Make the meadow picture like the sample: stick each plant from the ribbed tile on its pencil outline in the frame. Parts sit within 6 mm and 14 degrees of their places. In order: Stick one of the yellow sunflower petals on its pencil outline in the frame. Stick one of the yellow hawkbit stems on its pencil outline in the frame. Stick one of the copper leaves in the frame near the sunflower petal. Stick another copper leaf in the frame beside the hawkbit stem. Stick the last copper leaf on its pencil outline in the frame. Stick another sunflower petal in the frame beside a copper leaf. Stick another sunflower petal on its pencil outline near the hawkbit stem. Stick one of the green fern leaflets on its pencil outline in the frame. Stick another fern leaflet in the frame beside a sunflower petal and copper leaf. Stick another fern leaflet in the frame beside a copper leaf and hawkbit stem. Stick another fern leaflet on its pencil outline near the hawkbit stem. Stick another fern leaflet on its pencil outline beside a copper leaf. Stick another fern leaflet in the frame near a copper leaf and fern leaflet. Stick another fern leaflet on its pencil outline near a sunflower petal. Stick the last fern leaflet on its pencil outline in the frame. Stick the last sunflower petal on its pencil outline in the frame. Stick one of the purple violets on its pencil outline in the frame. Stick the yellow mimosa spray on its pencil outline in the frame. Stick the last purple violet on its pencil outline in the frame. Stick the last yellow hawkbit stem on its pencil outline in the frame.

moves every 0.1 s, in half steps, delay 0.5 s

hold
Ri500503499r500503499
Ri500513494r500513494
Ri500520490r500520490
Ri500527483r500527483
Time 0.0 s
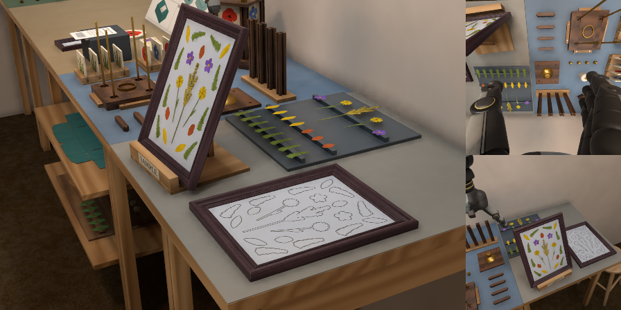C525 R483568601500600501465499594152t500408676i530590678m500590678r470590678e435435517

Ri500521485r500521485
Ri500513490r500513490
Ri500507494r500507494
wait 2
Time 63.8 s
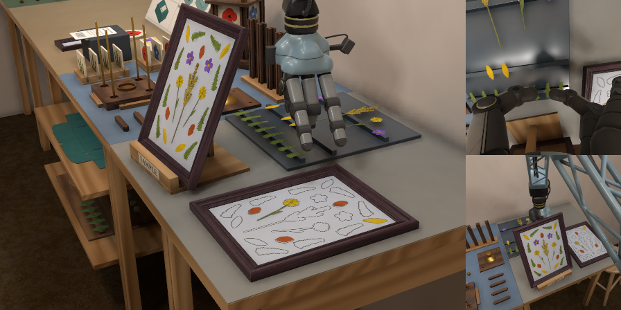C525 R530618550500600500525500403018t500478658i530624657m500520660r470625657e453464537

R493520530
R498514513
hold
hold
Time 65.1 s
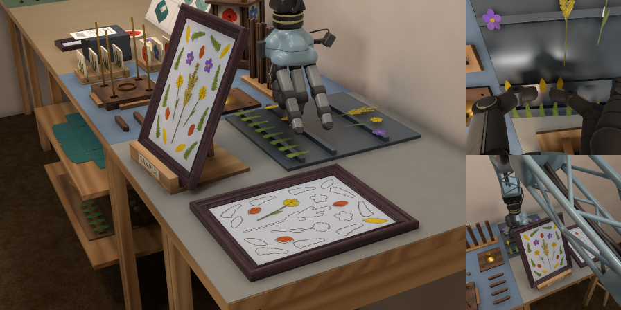C525 R527625575500600500530500405018t500478658i530624657m500520660r470625657e449474550

Rm500500501
hold
Rt500501501m500499501
Rt500504501m500496501
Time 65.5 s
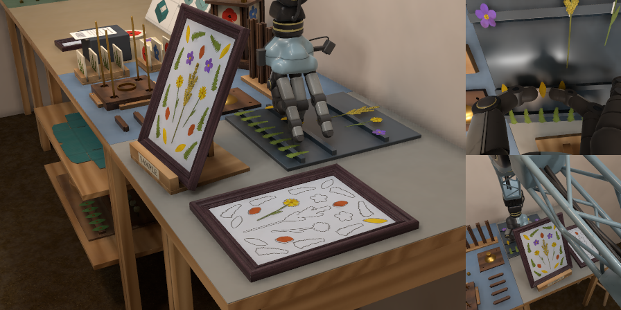C525 R527628575500600500530500405018t500478657i530624657m500520660r470625657e450476550

hold
Rt500504500m500495500
Rt500504500m500495500
Rm500495500
Rt500503500m500496500
Rt500499500m500499500
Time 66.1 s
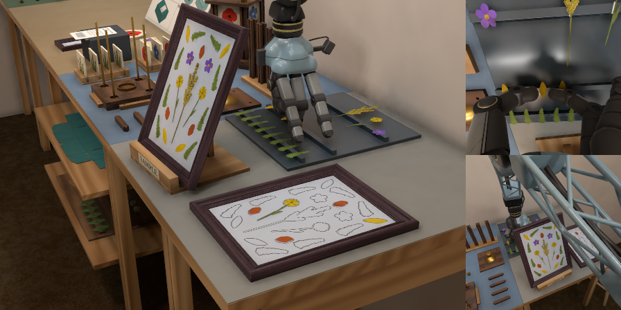C525 R527628575500600500530500405012t500481658i530624657m500517660r470625657e450475550

Ri500497503m500499499r500497502
Ri500495504r500496503
R500502500i500495504r500495504
R498500500m500499500
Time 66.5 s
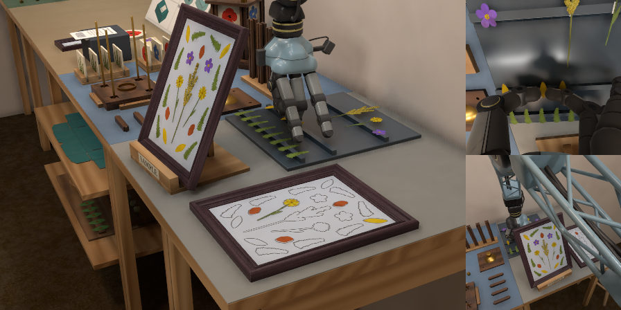C525 R527628575500600500530500405006t500484658i530624657m500513660r470625657e450475550

R498498500i500498502r500497503
R500494500
R500490498t500501500
R501484494
R504482487m500499500
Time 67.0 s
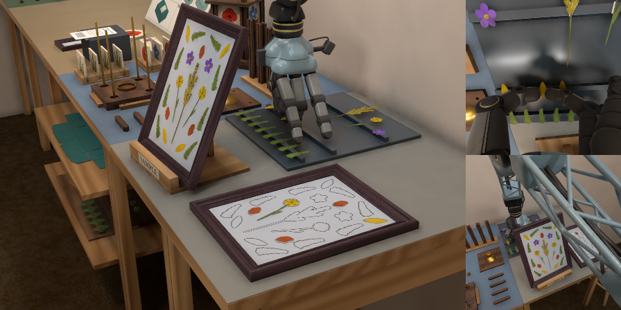C525 R527628574500600500530500405006t500483657i530619661m500512659r470620661e450475550

R513478469500502500500i500501499
R519476446500508500500r500500499
R520476421500514500500
R519480403498518500500i500499501m500498499r500500499
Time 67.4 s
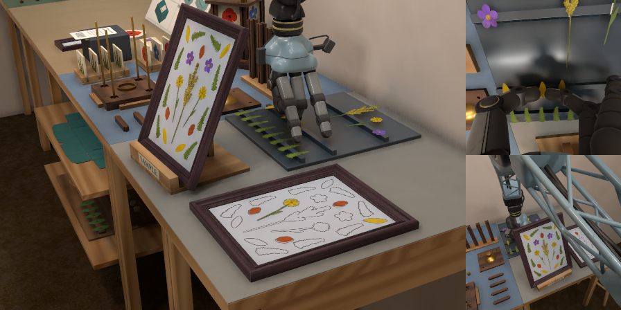C525 R526627574500600500531500405006t500483657i530618663m500512660r470618663e450474549

R516484397498520500500
R511488394500522500500r500500501
R505490393500524500500i500501499
R501492392498526500500
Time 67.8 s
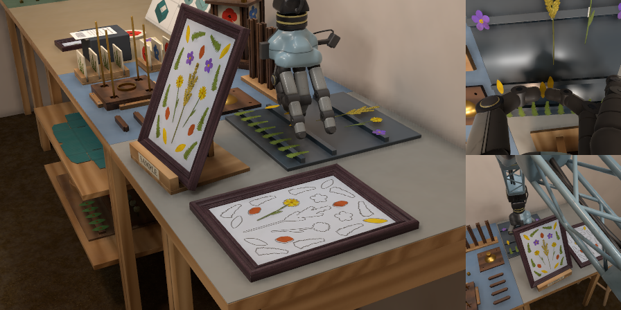C525 R529622566500600500527500404006t500483658i530619662m500512660r470617663e451469544

R493496394498528500500
R489496394498528500500i500499500r500501499
R483498395498528500500
R477500396498528500500
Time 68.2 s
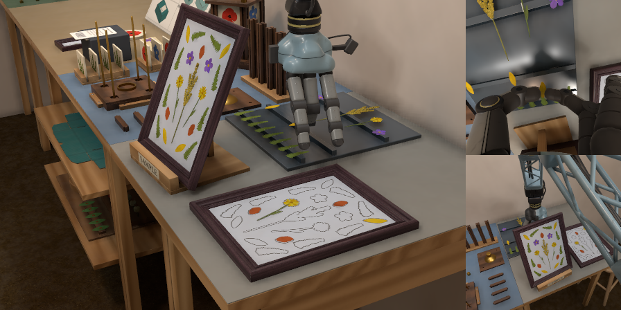C525 R533619543500600500511500401006t500483658i530618663m500512660r470618662e455464534

R473500397498528500500r500499500
R469500398500528500500
R463504399500526500500
R458506402498526500500
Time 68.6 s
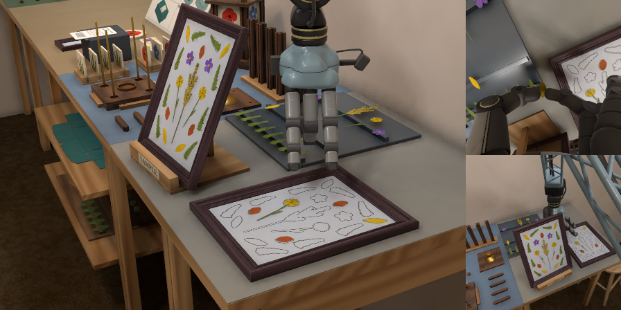C525 R531618520500600499490499400006t500483658i530618663m500512660r470618663e457460525

R452508407498524500500
R449512410498522502500
R446516414498520502500
R446520425500518500500
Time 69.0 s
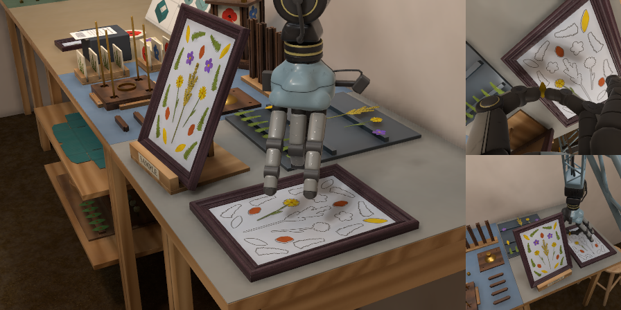C525 R525618497500600499469499405006t500483658i530617663m500512660r470617663e459456514

R455526441500512500500
R466528457498506500500
R480524481
R493516493500502500500
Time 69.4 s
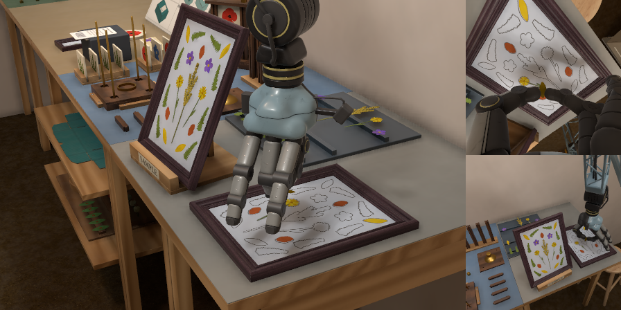C525 R515621477499600498453498412006t500483658i530617662m500512660r470617663e461453504

hold
hold
hold
hold
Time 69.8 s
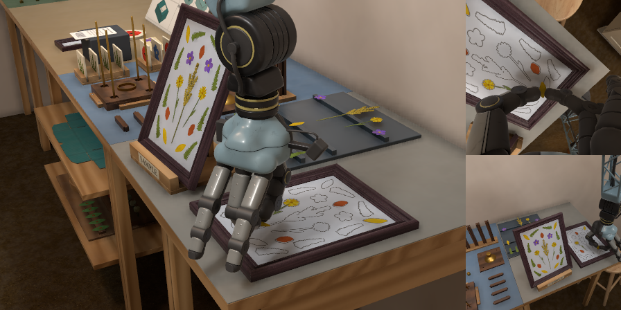C525 R506626465499600498446498416006t500483658i530617662m500512660r470617663e463454495

R500510500498498500500
R500516500
R500516502
R500510500
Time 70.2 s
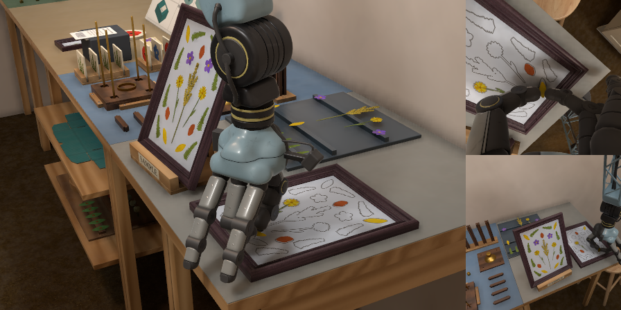C525 R505628465499600498446498416006t500483658i530617662m500512660r470617663e464455495

hold
hold
R500500500
hold
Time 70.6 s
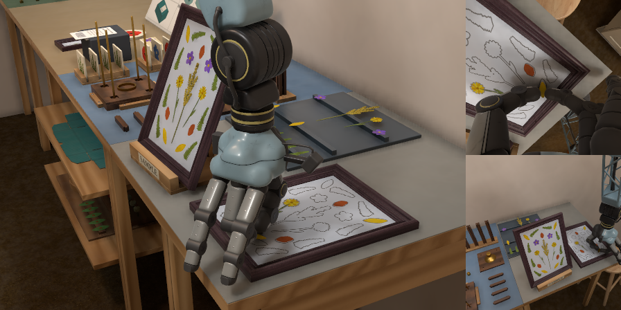C525 R505630465499600497446497416006t500483658i530617662m500512660r470617663e466457495

hold
Rm500499500
R500502500t500499500m500501500
hold
Rt500498500m500502500
Rt500496500i500503498m500506500r500504497
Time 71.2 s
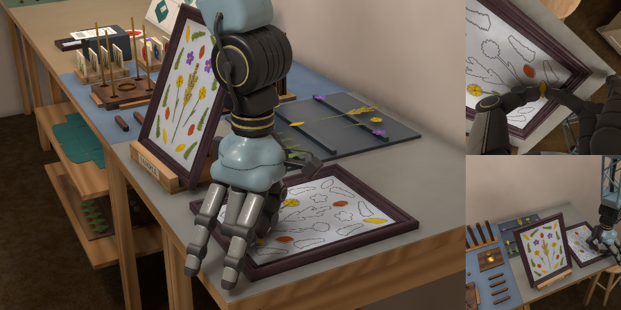C525 R505631465499600497446497416006t500483658i530617662m500512660r470617663e466457495

Ri500505496r500506496
Rt500498500i500505496r500506496
hold
Rm500502500
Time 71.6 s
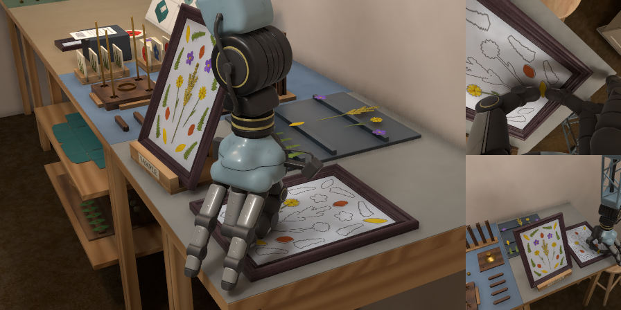C525 R505631465499600497446497416007t500483658i530617662m500513660r470617663e466457495

Rr500501499
R500498500m500502501
R500496500
R500496500i500501499m500500501r500502498
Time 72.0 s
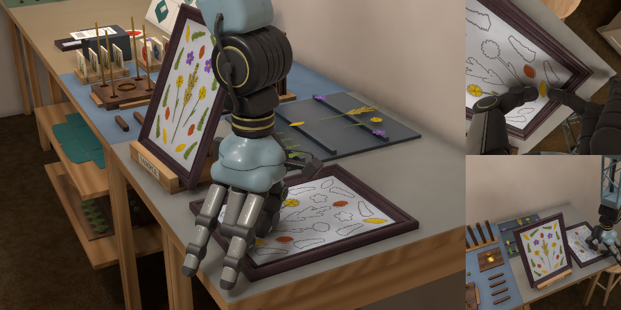C525 R505631465499600497446497416015t500479658i530622659m500518660r470624658e466457495

Rm500499500
R500498500i500501499
Ri500501499
hold
R500500500500500502500
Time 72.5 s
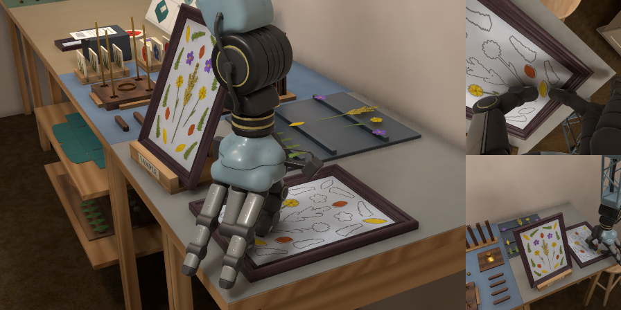C525 R505631465499600497446497416017t500479658i530623658m500519660r470623659e466457495

hold
Rr500503497
R500500502
R505500507504500497500
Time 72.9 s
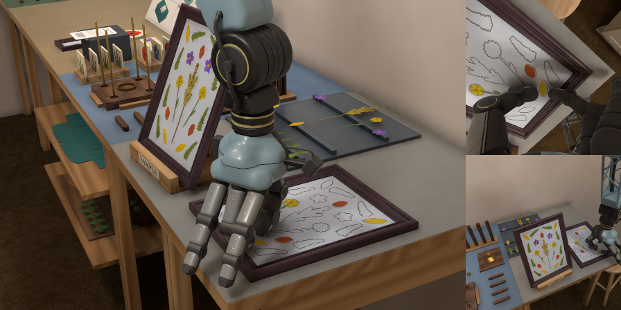C525 R505630465499600497446497416016t500479658i530624657m500519660r470623659e466457495

R511502514507500495500
R511500516507500495500
R511500518507498495500
R508504513506500497500
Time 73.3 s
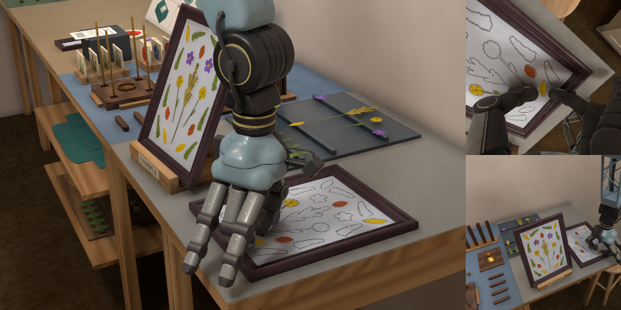C525 R506630465498600498446497416016t500479658i530624657m500519660r470623659e466457496

R502510502
R500508500
hold
hold
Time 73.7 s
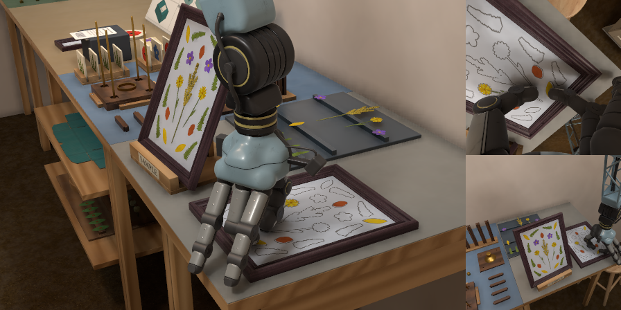C525 R508631469502600502447503415016t500479658i530624657m500519660r470622659e466456490

hold
R503496506m500501502
R506486511500498500500
R517476525500496500500
